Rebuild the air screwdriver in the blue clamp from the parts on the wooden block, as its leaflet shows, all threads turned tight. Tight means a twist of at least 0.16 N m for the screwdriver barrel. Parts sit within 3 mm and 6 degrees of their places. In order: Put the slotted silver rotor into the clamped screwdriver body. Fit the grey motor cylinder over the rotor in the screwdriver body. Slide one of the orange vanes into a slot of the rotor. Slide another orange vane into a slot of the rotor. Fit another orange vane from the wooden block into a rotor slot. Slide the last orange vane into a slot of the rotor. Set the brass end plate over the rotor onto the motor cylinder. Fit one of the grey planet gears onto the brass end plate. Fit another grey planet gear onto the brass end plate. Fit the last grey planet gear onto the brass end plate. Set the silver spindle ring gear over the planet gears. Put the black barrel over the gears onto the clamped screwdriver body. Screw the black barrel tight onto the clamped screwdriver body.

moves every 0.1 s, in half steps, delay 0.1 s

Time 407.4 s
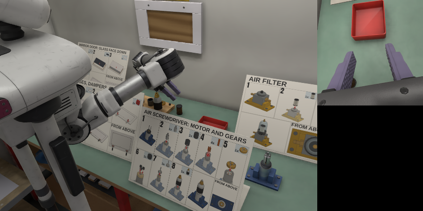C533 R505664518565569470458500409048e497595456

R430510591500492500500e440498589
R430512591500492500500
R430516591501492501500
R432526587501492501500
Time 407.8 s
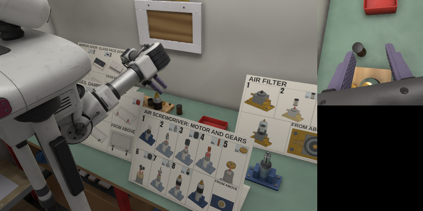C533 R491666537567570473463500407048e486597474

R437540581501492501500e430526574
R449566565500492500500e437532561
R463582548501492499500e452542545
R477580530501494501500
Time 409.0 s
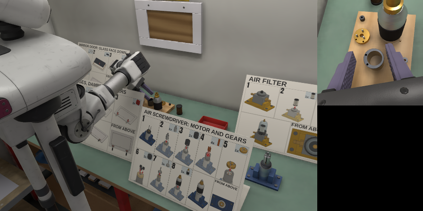C533 R474688559568570480472500404048e467612494

R501530499
R500520497
R499510499
hold
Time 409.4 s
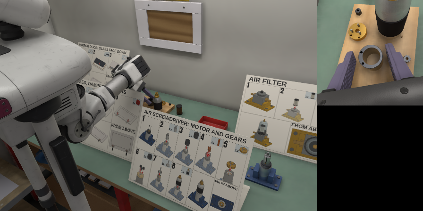C533 R474695558568570480471500404048e467616495

hold
R500500500501500499477
hold
hold
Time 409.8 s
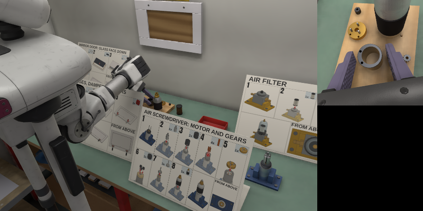C533 R474695558568570480472501404048e467616495

hold
hold
hold
hold
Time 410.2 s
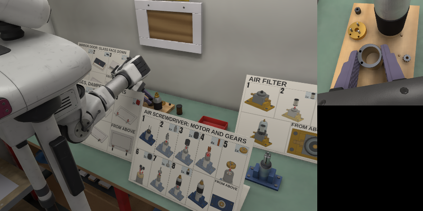C533 R474695558568570480472501404034e467616495

hold
R500478500
R501452499500502500500
R507422493500504500500
R511402488500504500500
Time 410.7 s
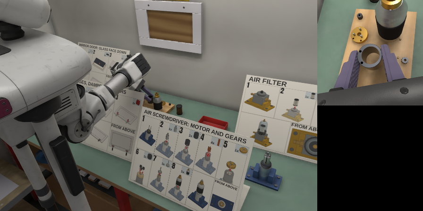C533 R474689558568570480471501404034e468613494

R514392483499504501500
R518392475500506500500
R533410457500506500500
R546434439499506499500
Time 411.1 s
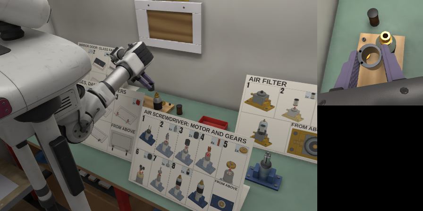C533 R478667554567571478468501405034e472600488

R562460423499506499500
R568480413
R571492407499506501500
R571496407499506501500
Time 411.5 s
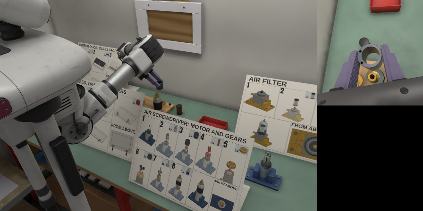C533 R491659537567570476465501406034e483590474

R571500410500506500500
R571500410499506499500
R570502409e543494411
R570504409500504500500e545510405
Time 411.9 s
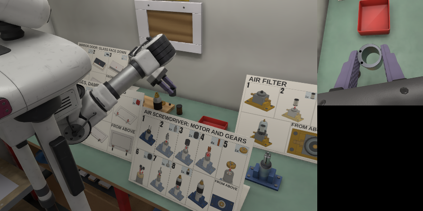C533 R506659518566570473461501408034e492584457

R570506409500506500500e537506406
R570504409500506500500e531508406
R570502409500504500500e528514400
R570504409500504500500e520510403
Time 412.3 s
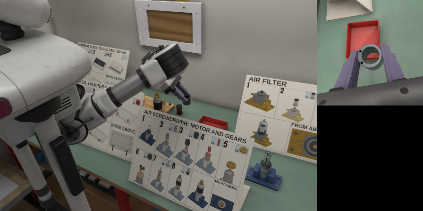C533 R520660499565570471458501409034e500585437

R571504410499506499500e509502409
R571504410499506499500e510518405
R570504409500504500500e506522404
R570504409500504500500
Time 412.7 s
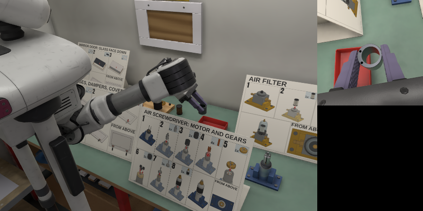C533 R535661480564570468455501411034e504588417

R571504410500504500500e493516417
R570504412500506500500e493528414
R571504410e488522423
R571504410499504499500
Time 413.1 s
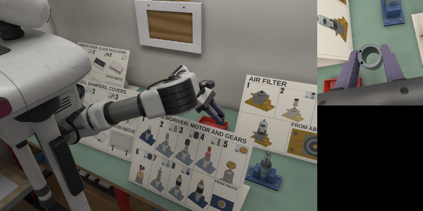C533 R550662461562570466452501412034e503592398

R570504409499504499500
R568504410501506499500
R570504409
R571504410500504500500
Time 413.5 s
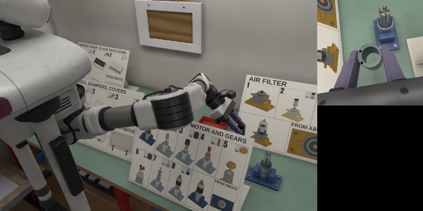C533 R565663442562570464449501414034e499594384

R570504412499504499500
R564506418499504499500
R548516438500504500500
R530524462
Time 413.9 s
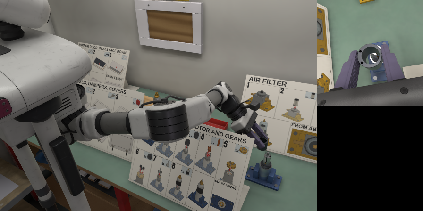C533 R579665424561570462446500416034e496596376

R512518484
R504506496
hold
hold
Re499484507
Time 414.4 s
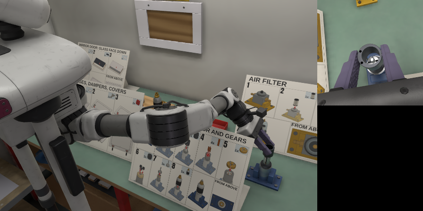C533 R582668421560570462446500416034e496598374

Re498464517
Re497450527
R499498499e497450530
Re496462524
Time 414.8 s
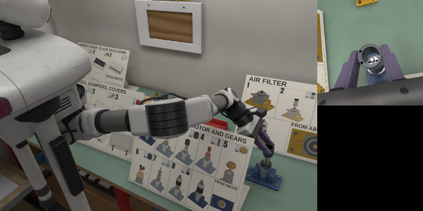C533 R582668421560570462446500416034e495592378

hold
hold
hold
R500500500
Re503510494
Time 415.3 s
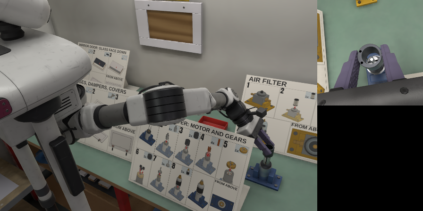C533 R582668421560570462446500416034e495588381

R501504501
R501508501e504524490
R500510503e504528487
R500510500e504528487
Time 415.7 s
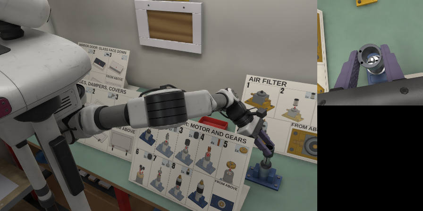C533 R582669421560570462446500416034e495590379

R500510500e504524490
R500514500501500499500e504526490
R500512500e503522491
R500510500
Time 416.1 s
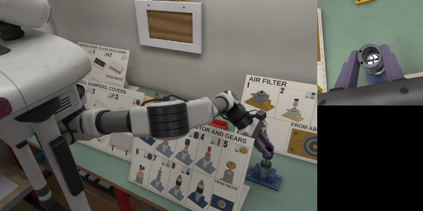C533 R582671421560570462446501416034e496596377

R499510501
R499512501
R500512500
R500512500
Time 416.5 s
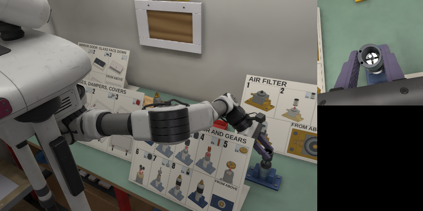C533 R582674421561570462446501416034e497598376

R500510500
R500510500
R500510500
R500512500
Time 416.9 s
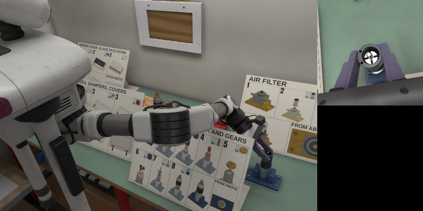C533 R582676421561570462446501416034e497600376

R500512500
R500512500
R500510500
hold
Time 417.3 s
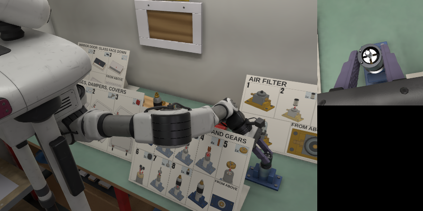C533 R582678421561570462446501416034e498601377

R500500500
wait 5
R500500500500500500510
hold
hold
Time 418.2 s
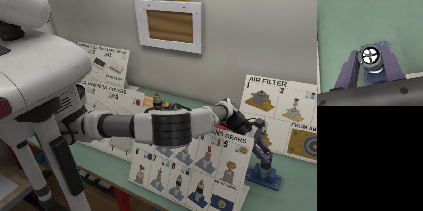C533 R582679421561570462446501416034e498601377

hold
hold
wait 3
R500474500
R497448503500498500469
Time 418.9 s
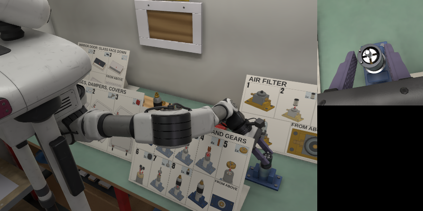C533 R582679421561570462446501416044e498601377

R486428515502492504500
R474428530504484507500e478480474
R453452555506478511500e484494476
R434484575506474514500
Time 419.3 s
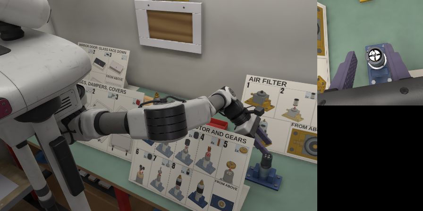C533 R579666424561572466451501413042e494595374

R423500587506470514500
R422504588505470513500
R422504586505472515500
R420504587503472517500
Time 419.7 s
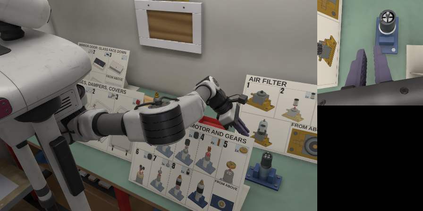C533 R565664441559578482470501405013e493594372

R420502587503470517500
R419502586502470516500
R419502586502470516500
R420502584502470516500
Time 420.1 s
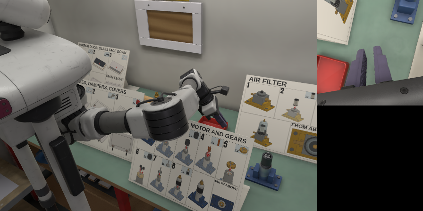C533 R548664459553585495490500400013e495594377

R420502584502472516500
R419502583499472516500
R419502583496470516500
R419504583496470516500
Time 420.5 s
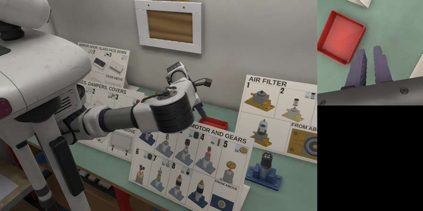C533 R531664477543590505511500401013e499594385

R419502583496470516500
R419500583496472516500
R419500583496472516500
R419502583495470514500
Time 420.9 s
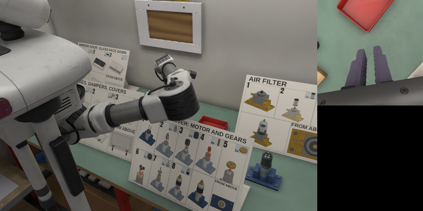C533 R514665494531594510532499405013e504596399

R419502580495470514500
R419502580493472513500
R419504580493472513500
R420504581493470513500
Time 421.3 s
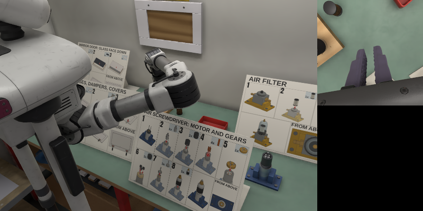C533 R496665511519597511551500414013e507597417

R422504580492470512500
R420504579489470512500
R417506579489472512500
R420506579490472510500
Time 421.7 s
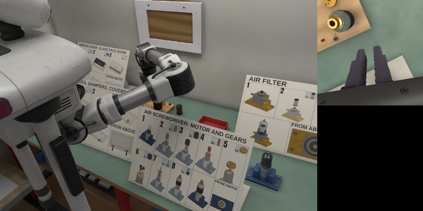C533 R479666528509599507569499427013e505600439

R420508579492472509500
R420508579492476509500
R422510580496486504500
R426516578
